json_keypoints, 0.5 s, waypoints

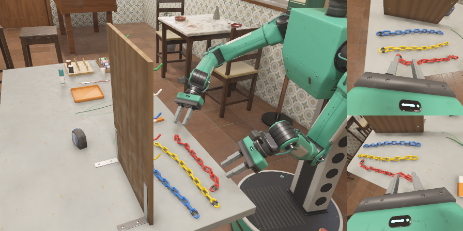R 644 10 76, 50 58 -64, 67 -73 -15, 36. L 556 323 76, 76 -11 -65, -3 -99 14, 37. Base. Camera 900 1014 713, -19 -84 -51, -98 20 4
{"right": {"points": [584.8, -60.5, 153.3, 625.7, 30.1, 80.5, 663.0, -10.8, 72.1]}, "left": {"points": [465.7, 336.2, 153.0, 555.6, 294.9, 79.6, 557.1, 350.8, 71.6]}, "base": [0.0, 0.0, 0.000]}

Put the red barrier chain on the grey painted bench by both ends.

{"right": {"points": [558.2, -66.7, 219.1, 585.4, 38.8, 149.3, 649.9, -31.9, 134.7]}, "left": {"points": [438.8, 329.7, 218.6, 528.2, 268.5, 147.9, 530.6, 364.5, 134.4]}, "base": [0.1, 0.0, 0.000]}
